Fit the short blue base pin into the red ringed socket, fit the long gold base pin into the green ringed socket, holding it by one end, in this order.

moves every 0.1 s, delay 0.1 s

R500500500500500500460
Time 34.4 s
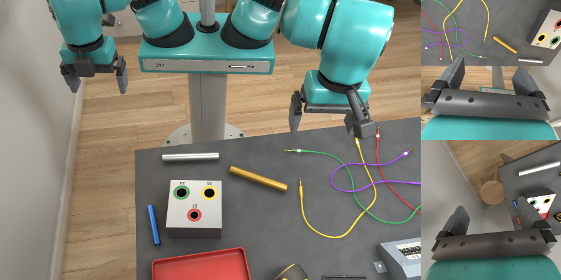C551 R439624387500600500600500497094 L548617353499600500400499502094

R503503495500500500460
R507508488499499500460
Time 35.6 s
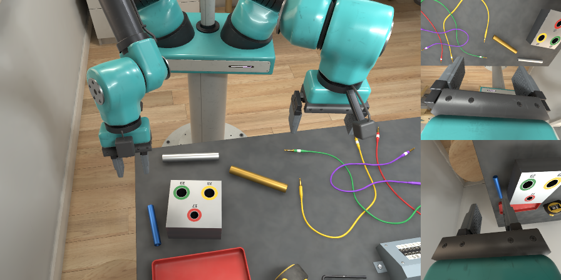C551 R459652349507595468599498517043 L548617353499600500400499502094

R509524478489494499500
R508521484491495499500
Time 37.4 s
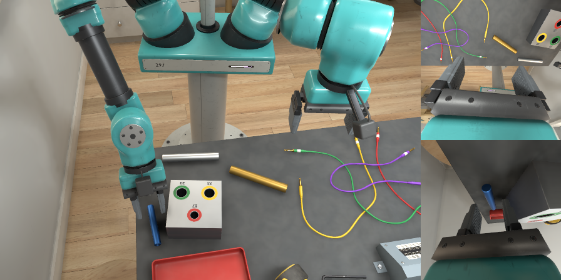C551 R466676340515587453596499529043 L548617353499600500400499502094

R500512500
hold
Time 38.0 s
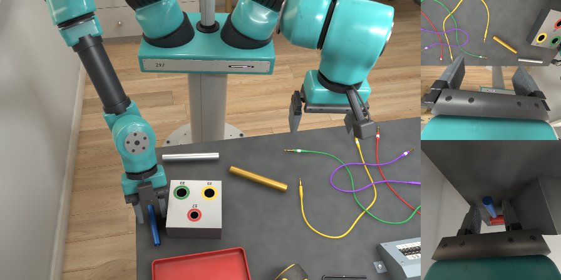C551 R466680340515587453596499529043 L548617353499600500400499502094

R500500500500500500460
R500500500500500500466
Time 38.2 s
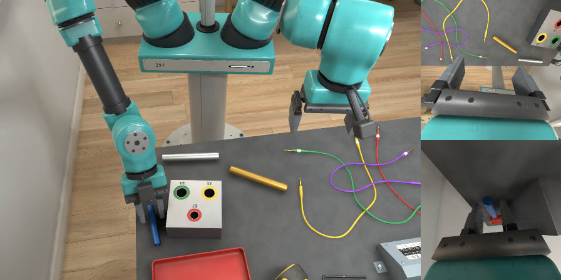C551 R466680340515587453596499529029 L548617353499600500400499502094

hold
hold
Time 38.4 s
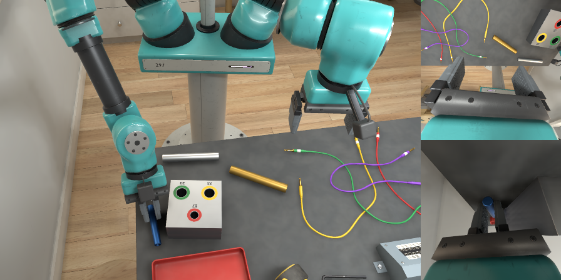C551 R466680340515587453596499529016 L548617353499600500400499502094

hold
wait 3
R500489500501500500500
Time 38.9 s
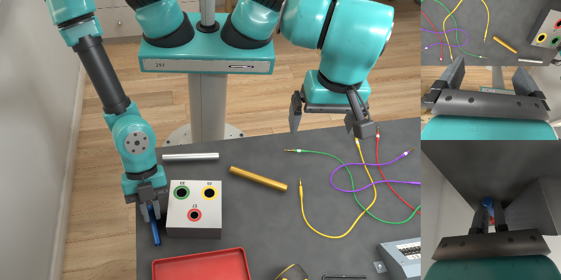C551 R466680340515587453596499529015 L548617353499600500400499502094

R500479500501501500500
R501477501502502499500
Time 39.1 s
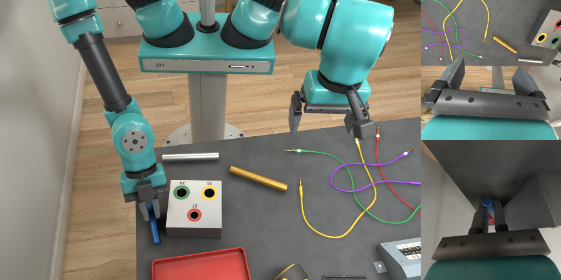C551 R466677340515587453596498529015 L548617353499600500400499502094

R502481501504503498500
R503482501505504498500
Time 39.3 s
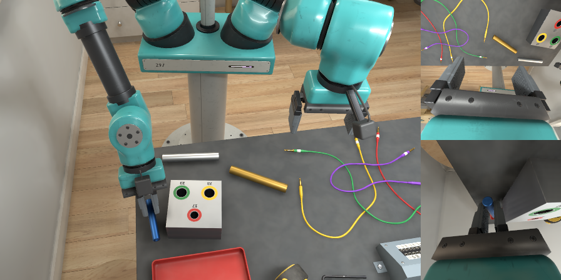C551 R466673340516588455596497527015 L548617353499600500400499502094

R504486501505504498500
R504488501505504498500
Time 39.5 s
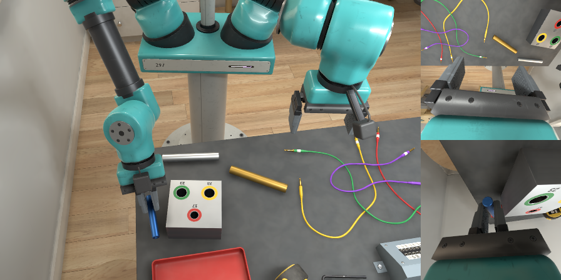C551 R467669340516589457597494524015 L548617353499600500400499502094

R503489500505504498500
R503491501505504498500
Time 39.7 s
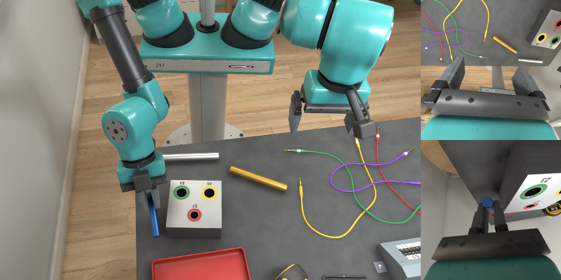C551 R467666340516590460597491521015 L548617353499600500400499502094

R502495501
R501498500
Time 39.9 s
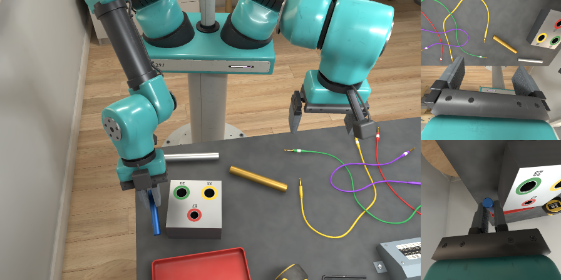C551 R468665340517591462598489518015 L548617353499600500400499502094

hold
hold
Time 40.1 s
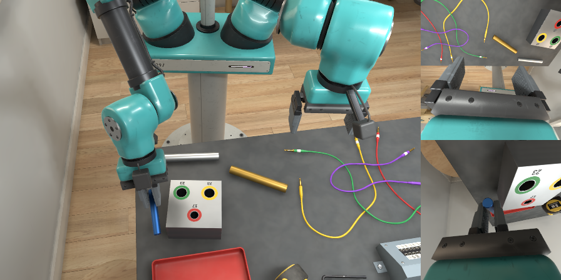C551 R468664340516591462598490518015 L548617353499600500400499502094

R500491500501501500500
R501482500502502499500
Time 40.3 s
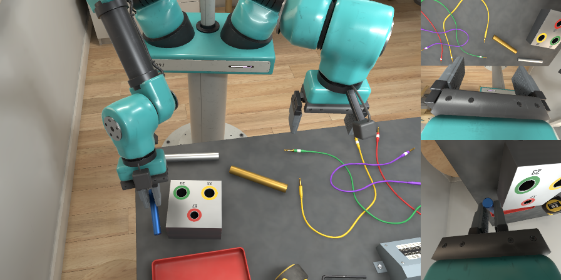C551 R468664340516591462598490517015 L548617353499600500400499502094

R504476500506505497500
R507476500510509495500
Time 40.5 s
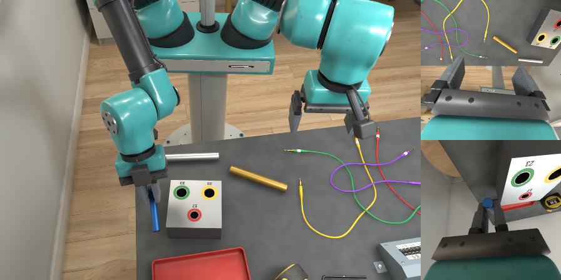C551 R468659340516592464598488515015 L548617353499600500400499502094

R509478501512511494500
R509481500512511493500
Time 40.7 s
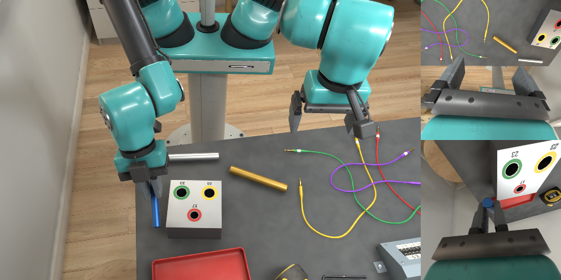C551 R470654340518594470598483506015 L548617353499600500400499502094

R509482499513511493500
R509483499513511493500
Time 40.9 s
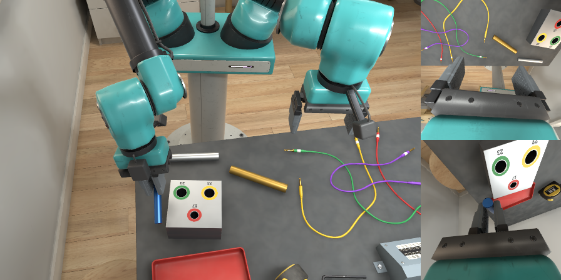C551 R471650340520595477597478496015 L548617353499600500400499502094

R509485498513512493500
R508486498512512493500
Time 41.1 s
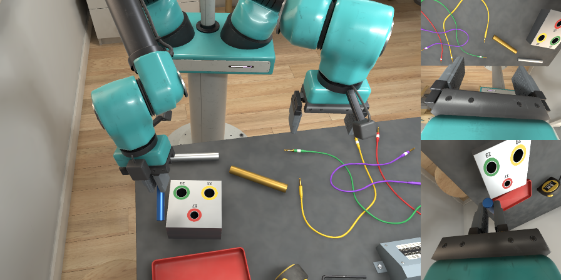C551 R473646340524596485595474485015 L548617353499600500400499502094

R508488498512511494500
R509488498513511494500
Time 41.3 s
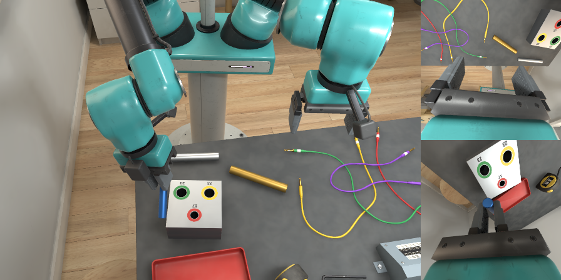C551 R475643339527596492592471473015 L548617353499600500400499502094

R509489498513512493500
R508490498512512493500
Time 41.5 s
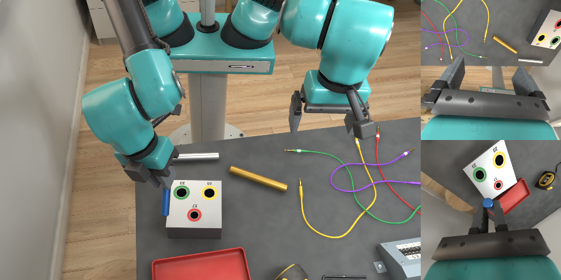C551 R477641339531595499588470462015 L548617353499600500400499502094

R508492497512511493500
R509493497512511493500
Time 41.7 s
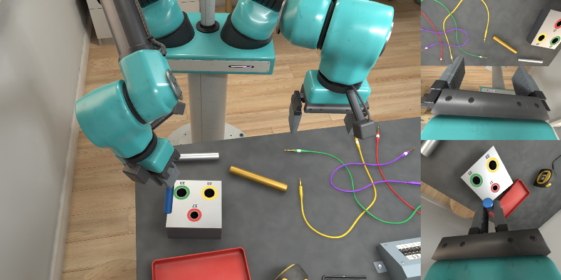C551 R479639338536593504582470452015 L548617353499600500400499502094

R508495497512512493500
R507495497513512493500
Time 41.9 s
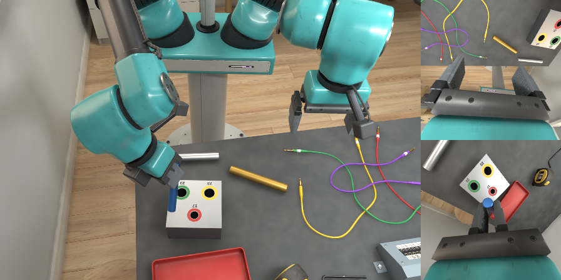C551 R481637338542590509576471442015 L548617353499600500400499502094

R507497497513511493500
R507498497512511494500
